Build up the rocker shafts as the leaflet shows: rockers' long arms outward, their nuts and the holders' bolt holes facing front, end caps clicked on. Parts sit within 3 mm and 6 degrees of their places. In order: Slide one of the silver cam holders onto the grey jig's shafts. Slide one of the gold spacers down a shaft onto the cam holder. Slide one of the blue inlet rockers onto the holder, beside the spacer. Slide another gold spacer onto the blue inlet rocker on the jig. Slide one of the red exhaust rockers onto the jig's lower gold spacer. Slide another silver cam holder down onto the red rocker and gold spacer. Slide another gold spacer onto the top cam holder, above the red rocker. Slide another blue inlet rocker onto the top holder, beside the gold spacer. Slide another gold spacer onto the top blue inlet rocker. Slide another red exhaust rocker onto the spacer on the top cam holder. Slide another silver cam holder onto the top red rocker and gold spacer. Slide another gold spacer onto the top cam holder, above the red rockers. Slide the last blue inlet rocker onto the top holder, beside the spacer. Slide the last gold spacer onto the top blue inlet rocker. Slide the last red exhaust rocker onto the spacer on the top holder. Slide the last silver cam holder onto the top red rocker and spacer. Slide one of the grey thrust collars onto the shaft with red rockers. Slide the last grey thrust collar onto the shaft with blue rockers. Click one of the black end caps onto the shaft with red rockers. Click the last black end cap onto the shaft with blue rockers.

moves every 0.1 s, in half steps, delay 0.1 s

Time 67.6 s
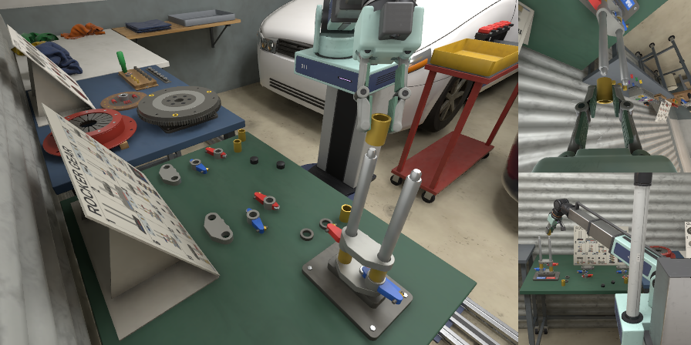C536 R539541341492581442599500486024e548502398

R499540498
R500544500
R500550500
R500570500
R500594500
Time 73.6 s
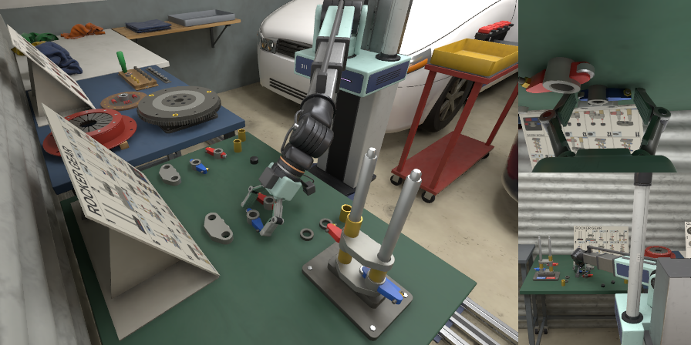C536 R496620374446580473545501411079e534570413

R500500500500500500490
R500500500498500501490
R500500500500500500490
hold
hold
hold
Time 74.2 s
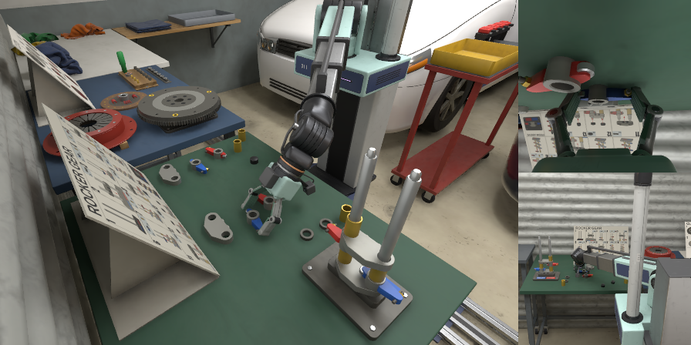C536 R496620374446580473545501411078e534570413

R500488500
R500474500
R506448494
R513424486
R523404468500498500500
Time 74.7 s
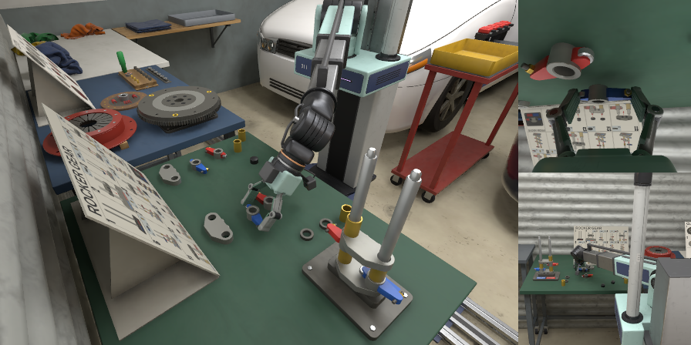C536 R497612373446580473545501411078e534564412

R530392452500496500500
R537388439
R539388436498496501500
R540390433498494501500
R540392430
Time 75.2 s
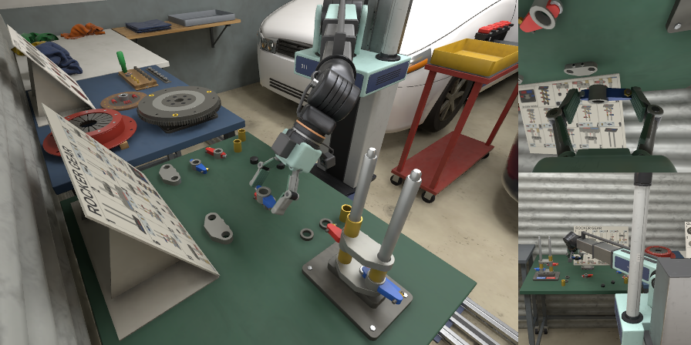C536 R505589361447580471548500412078e540543402

R539392429500494500500
R542392429500494500500
R543392431500492500500
R546394432500492500500
R555398431500492500500
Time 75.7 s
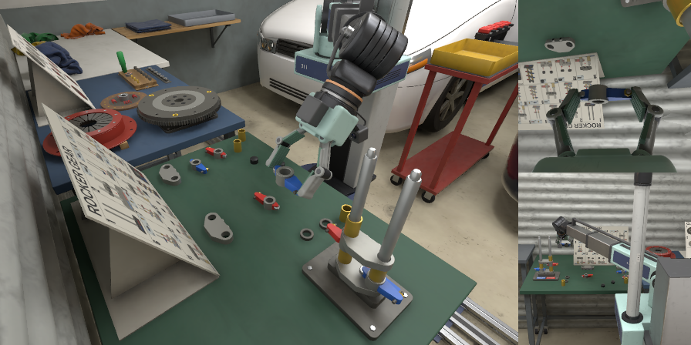C536 R515563345449580469553500415078e547523388

R563402433500492500500
R575408438500492500500
R586416441500492500500
R599430447498492501500
R608446451498492501500
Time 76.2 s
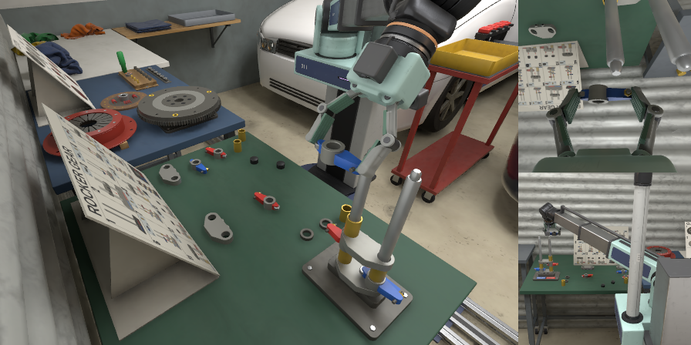C536 R530546333451580466557500418078e560506377

R609468460500492500500
R598488466500492500500
R573506474
R547514482
R522512490
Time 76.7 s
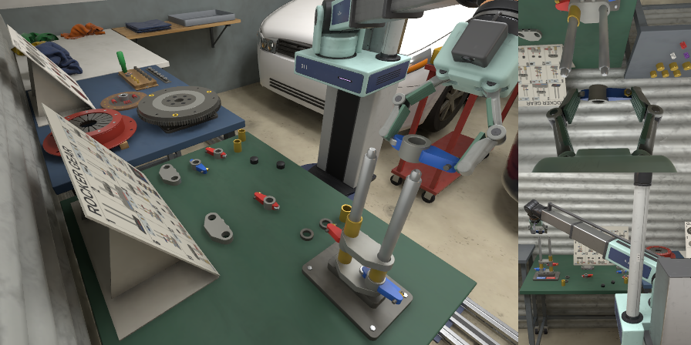C536 R549544326452580464561500420078e576503371

hold
hold
hold
R501512502
R499524503
R499536503
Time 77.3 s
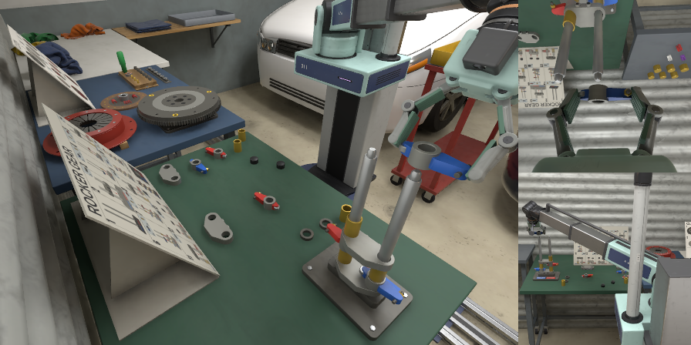C536 R550545325452580464561500421078e577505371

R500540500
R500542500
R500550500
R500570500
R500594500
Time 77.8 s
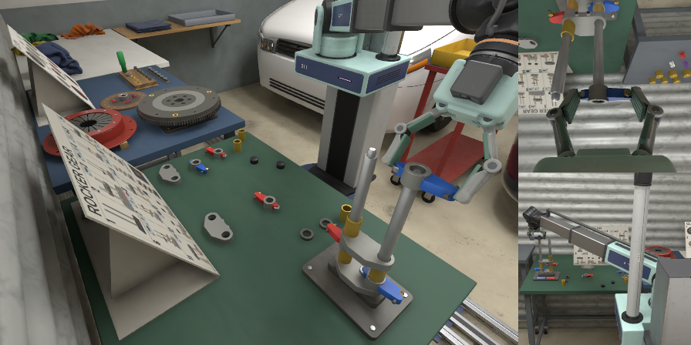C536 R550554325452580464561500421078e577514371

R500618500
R500630500
R500626500
R500614500
R500586500
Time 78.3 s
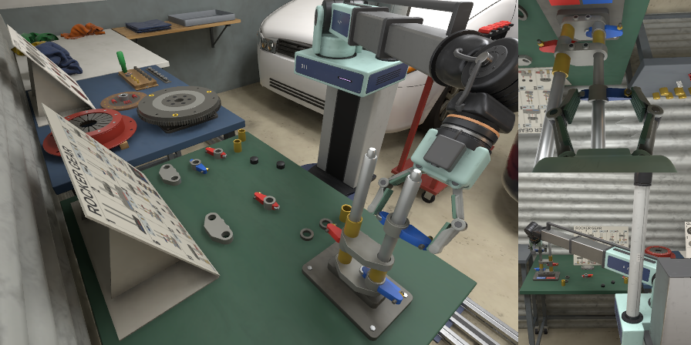C536 R550579326452580463561500421078e577537371

R500558500
R500532500
R500514500499500498510
R500506500499500498508
hold
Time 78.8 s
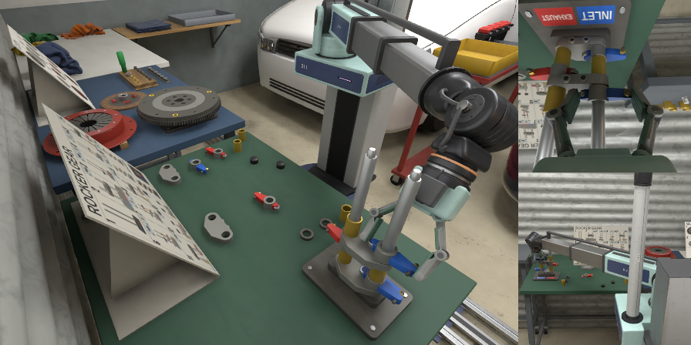C536 R550589326452580463561500421078e577544371

hold
hold
hold
R508492507
R520484514
R534472527
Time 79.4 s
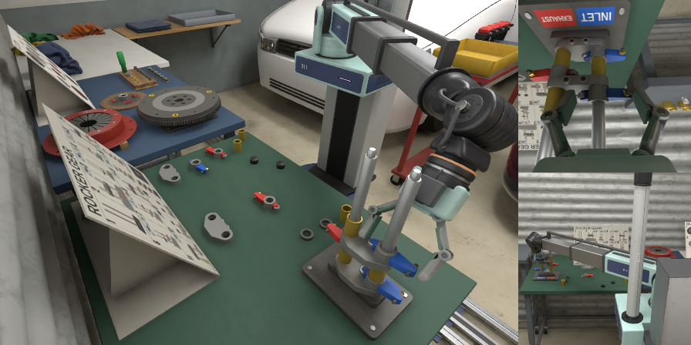C536 R552588327453580463561499421086e578543372

R542466536
R536470546
R524484558500500500460
R504508579502500499460
R487528600502502499460
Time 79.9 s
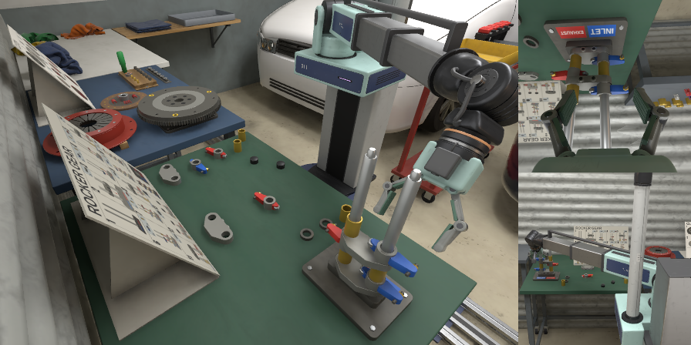C536 R557584337453580463561499421082e583539383

R479546619502502499460
R477554627502500499478
R479560628
R478564626502500499500
R480566613
